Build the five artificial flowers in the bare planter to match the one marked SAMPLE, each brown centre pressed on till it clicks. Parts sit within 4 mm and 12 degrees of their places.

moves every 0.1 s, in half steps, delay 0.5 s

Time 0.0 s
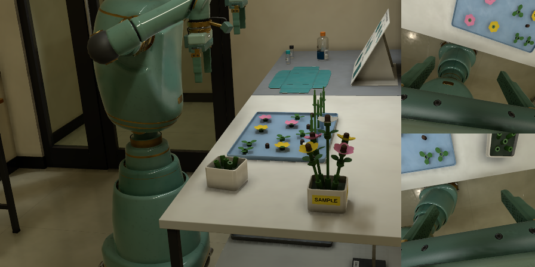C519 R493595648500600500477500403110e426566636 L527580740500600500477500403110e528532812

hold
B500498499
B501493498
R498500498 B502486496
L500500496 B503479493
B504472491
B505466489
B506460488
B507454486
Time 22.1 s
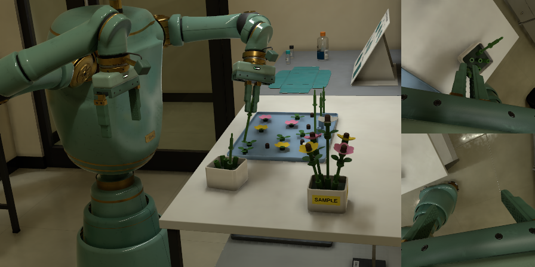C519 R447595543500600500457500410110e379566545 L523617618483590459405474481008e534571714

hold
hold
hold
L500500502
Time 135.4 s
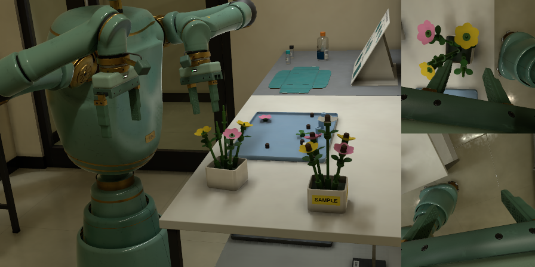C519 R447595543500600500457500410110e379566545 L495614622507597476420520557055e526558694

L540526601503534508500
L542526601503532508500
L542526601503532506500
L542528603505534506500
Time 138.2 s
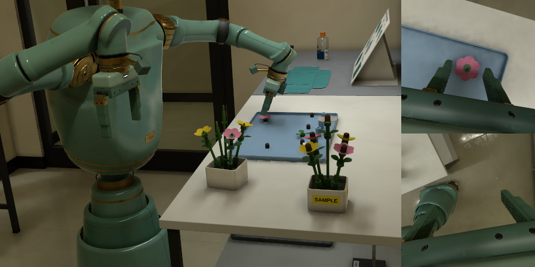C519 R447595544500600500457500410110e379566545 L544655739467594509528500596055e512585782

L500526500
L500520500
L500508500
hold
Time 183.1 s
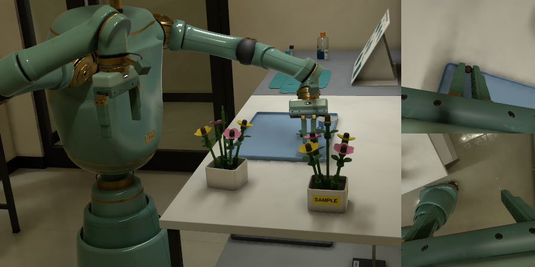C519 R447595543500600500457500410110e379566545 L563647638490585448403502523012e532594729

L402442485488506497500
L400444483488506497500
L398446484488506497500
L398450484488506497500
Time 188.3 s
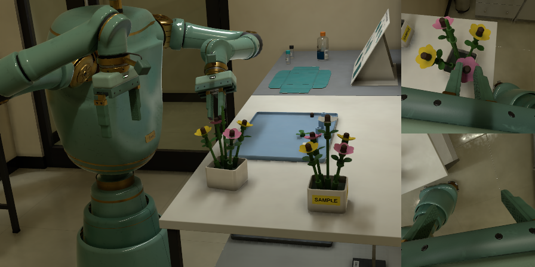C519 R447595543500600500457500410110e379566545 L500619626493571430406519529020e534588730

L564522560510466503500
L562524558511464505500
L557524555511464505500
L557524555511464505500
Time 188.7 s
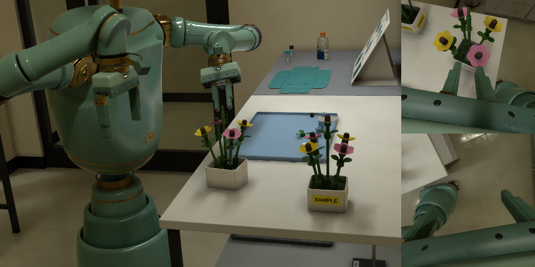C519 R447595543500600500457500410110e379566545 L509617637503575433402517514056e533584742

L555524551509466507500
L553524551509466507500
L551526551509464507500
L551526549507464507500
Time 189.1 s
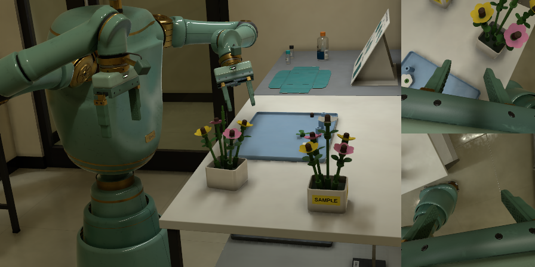C519 R447595543500600500457500410110e379566545 L521621648515579440401514493058e531583750

L553528549507464509500e492494521
L551528549507466509500
L551530549507466509500
L551532551505466510500
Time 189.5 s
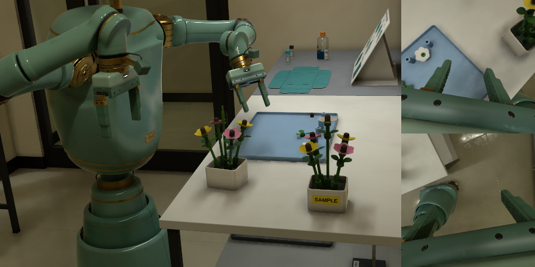C519 R447595543500600500457500410110e379566545 L535627660526584453406510466058e528582759

L553534553505464510500
L553538553505464510500
L555544553503464510500
L555546553501466510500
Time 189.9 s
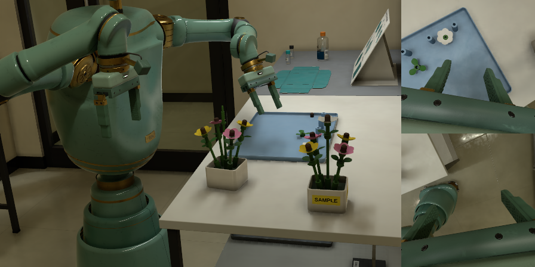C519 R447595543500600500457500410110e379566545 L544633670531588463416507446058e527582762

L551546547501472508500
L542546540501476506500
L527540528500482504500
L516532517500488502500
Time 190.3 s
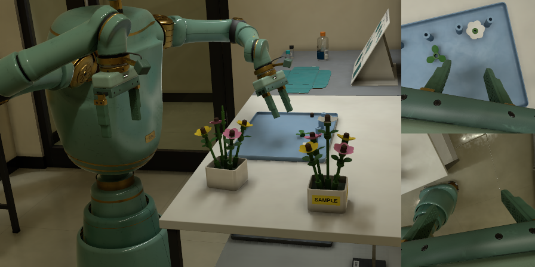C519 R447595544500600500457500410110e379566545 L556640681532591475432503426058e525583765

L507520505500494502500
L500508502
hold
hold
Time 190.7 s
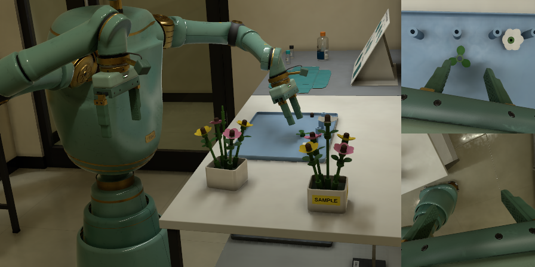C519 R447595544500600500457500410110e379566545 L566651691531593482450500413058e524586767

hold
L502508500502500500500
L502518500
L502526502
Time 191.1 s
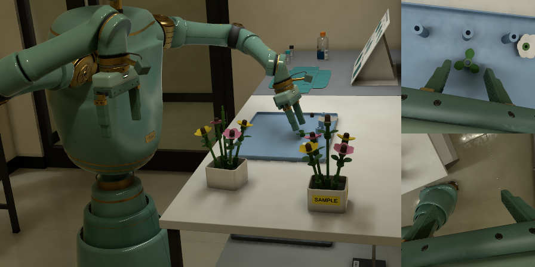C519 R447595543500600500457500410110e379566545 L568656693530594484455500411058e523588766

L500526502
L498518500
L498508500
hold
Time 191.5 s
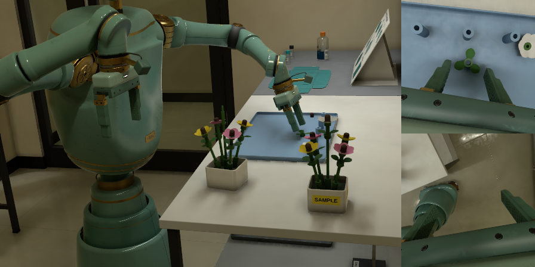C519 R447595543500600500457500410110e379566545 L569657693530594485455500411058e524588765

hold
L500498500500500500460
L500498500500500500460
L500500500500500500460
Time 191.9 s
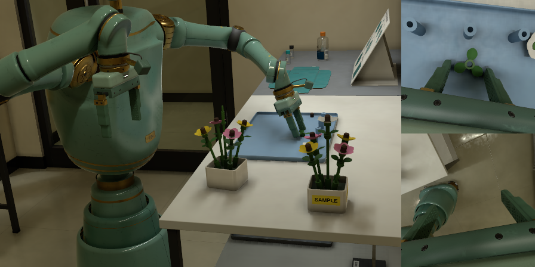C519 R447595543500600500457500410110e379566545 L569661693530594485455501411058e524590765

L500500500500500500490
L498500500500500500490
L498500500500500500490
hold
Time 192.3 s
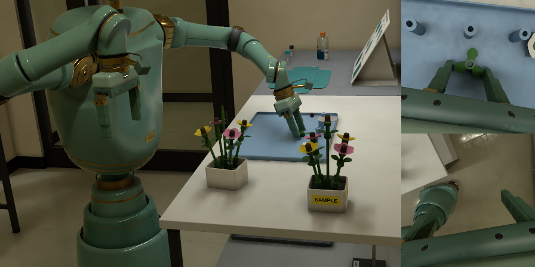C519 R447595543500600500457500410110e379566545 L569662693530594485455501411048e524590765

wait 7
L500490502
L498476500500502500500
L493462491500506500500
L486452481500512498500e506476499
L473442464500520500500
L461436451500526500500
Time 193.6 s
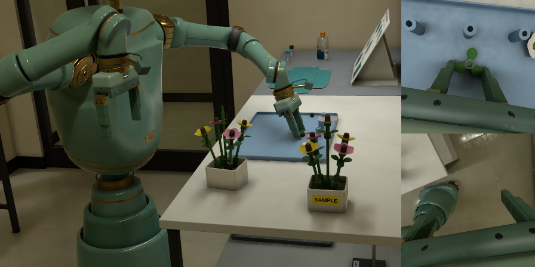C519 R447595543500600500457500410110e379566545 L569662693530594485455501411048e524590765

L454434440500532500500
L449436432502538500500
L447440433502538500500
L450444434500538500500
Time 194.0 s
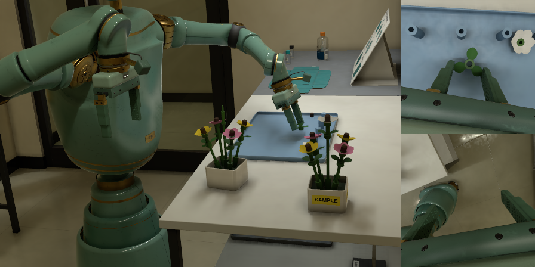C519 R447595544500600500457500410110e379566545 L565651689529594482447501415048e525586765

L450448436500538502500
L450450438500538502500
L452452440500540500500
L452454442500540500500
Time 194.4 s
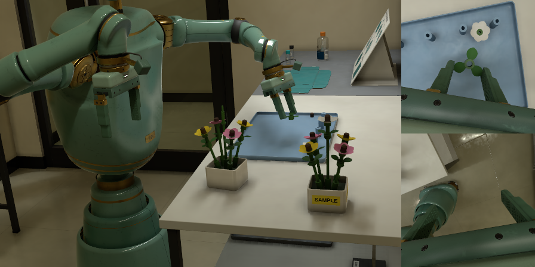C519 R447595543500600500457500410110e379566545 L555638675524594476427501431048e528581759

L452456442500538500500
L452456440498538500500
L452458440498538500500
L450458440500538500500
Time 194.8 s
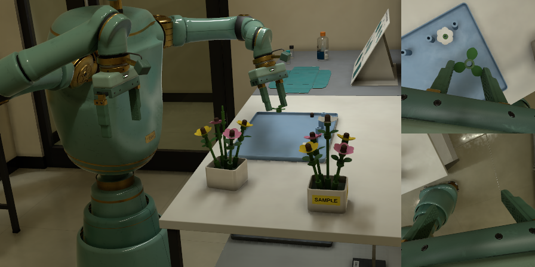C519 R447595543500600500457500410110e379566545 L546628664517594471413501451048e531579753

L448458439500538500500
L448458435500538500500
L446458435500538500500
L443456431500538500500
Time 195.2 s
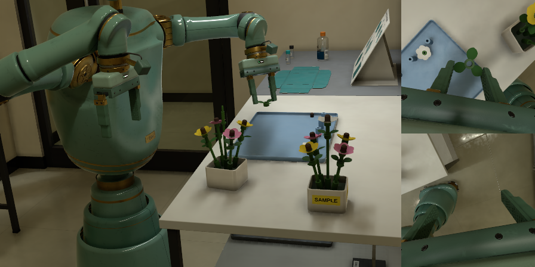C519 R447595543500600500457500410110e379566545 L535618649507594467402501482048e534574739

L441458427498538500500
L439462425498536500500
L441470429498530500500
L450480440500524500500
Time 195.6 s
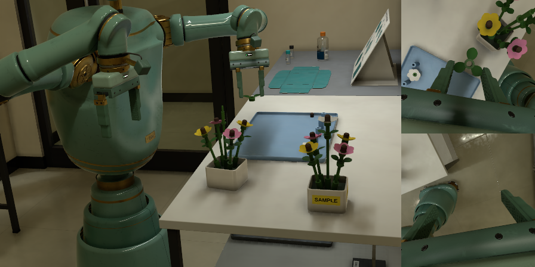C519 R447595543500600500457500410110e379566545 L525610637498594466400501506048e535571728

L464496455498518500500
L477512472498512500500
L489514487
hold
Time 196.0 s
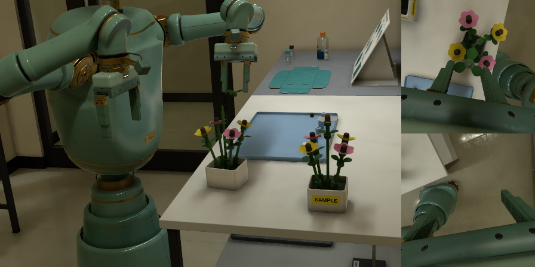C519 R447595543500600500457500410110e379566545 L513602622489594468406500533048e533566711

hold
L500500502
hold
hold
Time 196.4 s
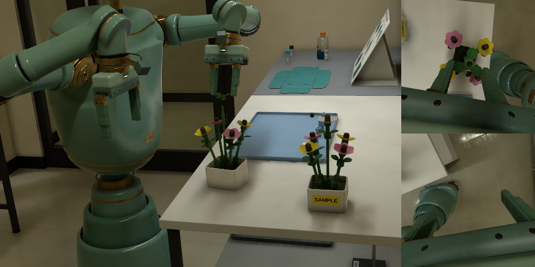C519 R447595543500600500457500410110e379566545 L506602613485594469410500544048e529566699

L500508500
L500518498502500502500
L500524498
L500524500
L500520502
L500516502
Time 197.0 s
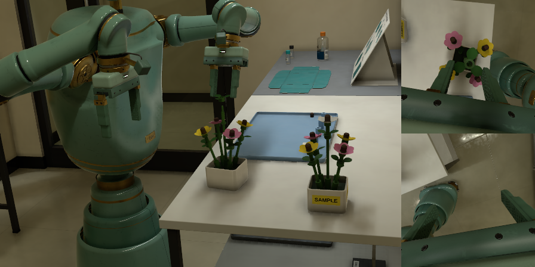C519 R447595543500600500457500410110e379566545 L506603613485594469410500544048e529566699

L500512500
L500508500
L498504500
L498502502
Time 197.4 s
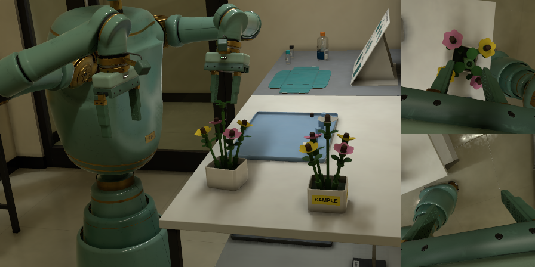C519 R447595543500600500457500410110e379566545 L506607612484594470410499544048e529569698

L498502502
hold
L500500500
hold
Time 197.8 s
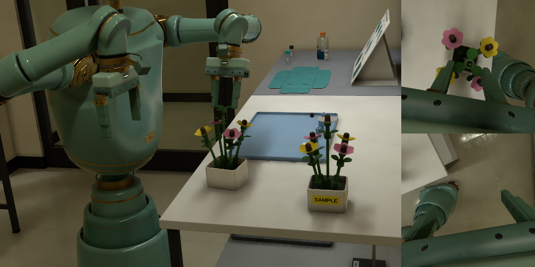C519 R447595543500600500457500410110e379566545 L506610612484594470410499544048e529571698

L498500500
L498512500
L500524500
L500530502
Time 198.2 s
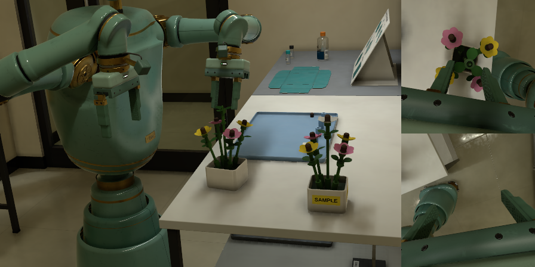C519 R447595543500600500457500410110e379566545 L506611613484594470410499544048e529572698

L500526502
L498516500
L500506500500500500510
L500502500500500500506
hold
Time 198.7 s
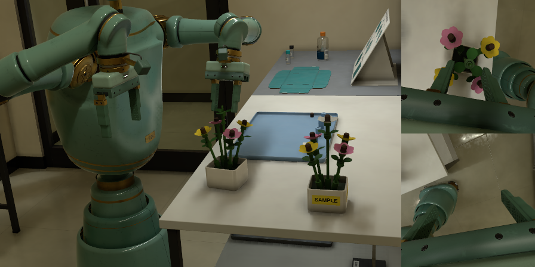C519 R447595543500600500457500410110e379566545 L506613612484594470410499544048e529573698

hold
hold
hold
L498486502
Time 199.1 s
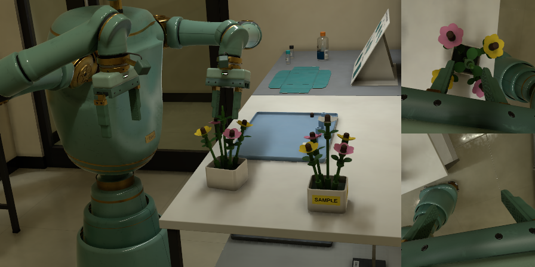C519 R447595543500600500457500410110e379566545 L506617612484594470410499544057e529576699

L500472504
L511468511
L526474520500498500500
L548490536
L563506548500498500500
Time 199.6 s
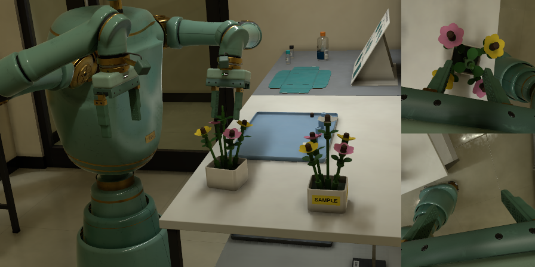C519 R447595543500600500457500410110e379566545 L506618612484594470410499544054e529576699

L574522555500496500500
L580532559500496500500
L580538561500496500500
L580540561500494498500
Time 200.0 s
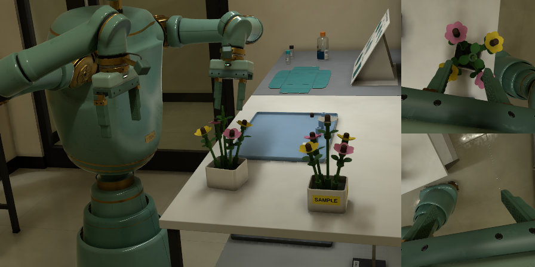C519 R447595543500600500457500410110e379566545 L510612615485594470410499544054e530573701

L580544559500494498500
L580548559500494500500
L578550559500494500500
L574550555500494498500
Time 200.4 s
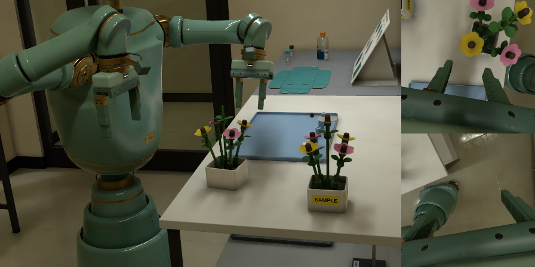C519 R447595543500600500457500410110e379566545 L528618629485594469409499541054e534578717

L574554555
L573554553500496498500
L571558554500494498500
L567560550
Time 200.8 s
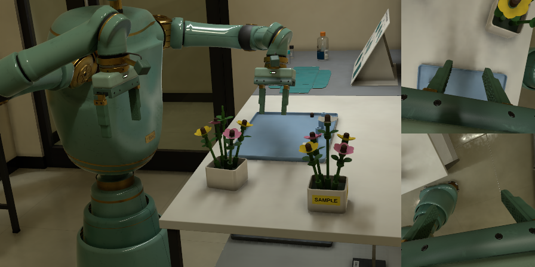C519 R447595543500600500457500410110e379566545 L543627640486594468407499538054e534583726

L556558541500496500500
L541552530
L526544520500498498500
L515536511500498498500
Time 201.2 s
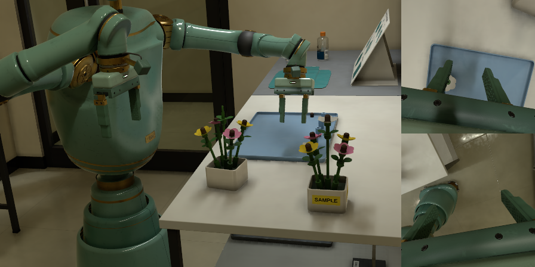C519 R447595543500600500457500410110e379566545 L559639652488594468406500535054e533590733

L507522505
L502508502
hold
hold
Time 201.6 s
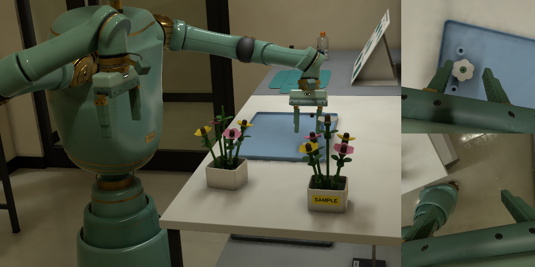C519 R447595543500600500457500410110e379566545 L569651660488594468406499533054e532595735

hold
hold
L498508500
L496516500500498500500
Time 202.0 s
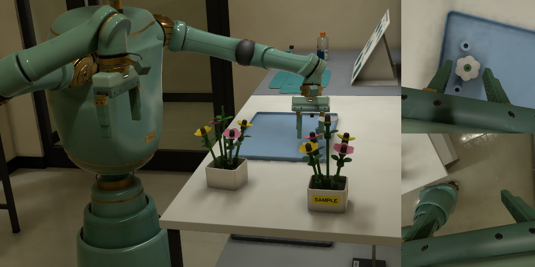C519 R447595543500600500457500410110e379566545 L571655661489594468405500532054e531598734

L498526500
L500530502
L500522500
L498508500
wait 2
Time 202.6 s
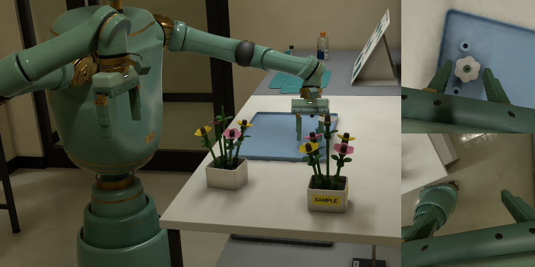C519 R447595543500600500457500410110e379566545 L570658661489594468405500531054e530599734

L500500500
L500500500500500500460
L500500500500500500460
L500498500500500500460
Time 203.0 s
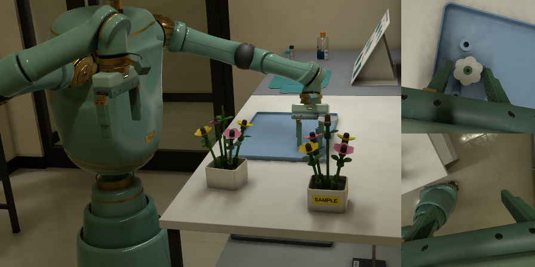C519 R447595543500600500457500410110e379566545 L570661661489594467405500531054e530601733

L498498500500500500490
L498498500500500500490
L500500502500500500490
hold
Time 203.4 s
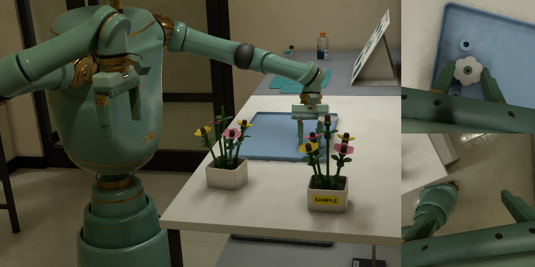C519 R447595543500600500457500410110e379566545 L570661661489594467405500531044e530601733

hold
hold
hold
hold
L498488500
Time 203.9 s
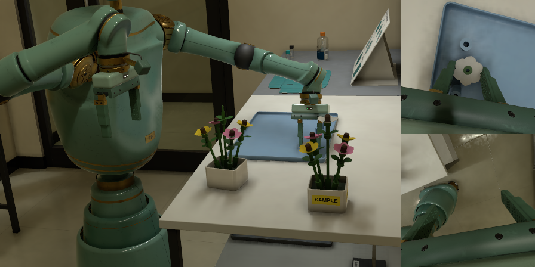C519 R447595543500600500457500410110e379566545 L571661661489594468405500531044e530601733

L498474500
L498458500
L498448500
L487434493500502500500
L474424480
L457420468500504500500
L442422457
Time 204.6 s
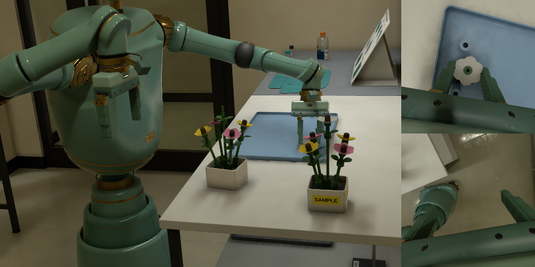C519 R447595543500600500457500410110e379566545 L570657661489594467405500531044e531599734

L435426452500504502500
L431428448500506502500
L427432447500506502500
L424436445500506500500
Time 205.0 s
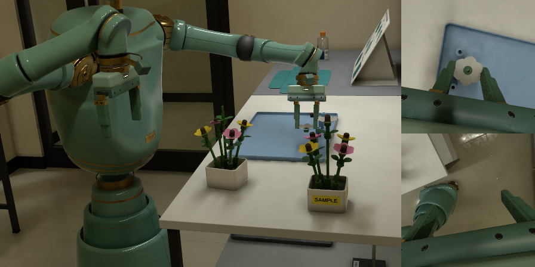C519 R447595543500600500457500410110e379566545 L565641657489594467405501533044e532592736

L424438443500506500500
L424440443500506502500
L424444443500506502500
L422446441500506500500
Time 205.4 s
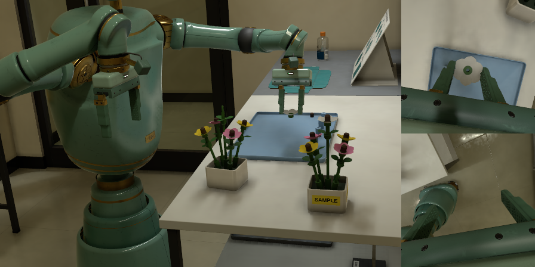C519 R447595543500600500457500410110e379566545 L553628648488594468406500535044e534587733

L422448441500504500500
L420452441500504500500
L420456441500506500500
L422462441
